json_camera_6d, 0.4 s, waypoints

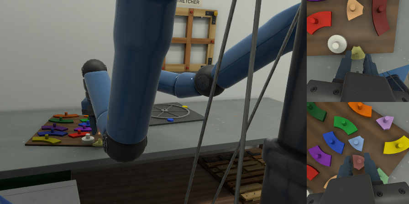R -181 49 1133, -47 69 55, 63 -17 75, 28. L -188 102 946, -1 90 44, 99 8 -14, 28. Base. Camera 409, 4 -97 -26
{"right": {"position": [-0.181, 0.049, 1.133], "rotation": [-0.617, -0.700, 0.360, 0.635, -0.173, 0.753], "gripper": 0.028}, "left": {"position": [-0.188, 0.102, 0.946], "rotation": [0.167, -0.436, 0.884, 0.986, 0.083, -0.145], "gripper": 0.028}, "base": [0.000, 0.000, 0.000]}

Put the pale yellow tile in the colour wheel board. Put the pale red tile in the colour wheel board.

{"right": {"position": [-0.181, 0.076, 1.140], "rotation": [-0.617, -0.700, 0.359, 0.635, -0.173, 0.753], "gripper": 0.028}, "left": {"position": [-0.189, 0.128, 0.954], "rotation": [0.167, -0.436, 0.884, 0.986, 0.084, -0.144], "gripper": 0.028}, "base": [0.000, 0.000, 0.000]}
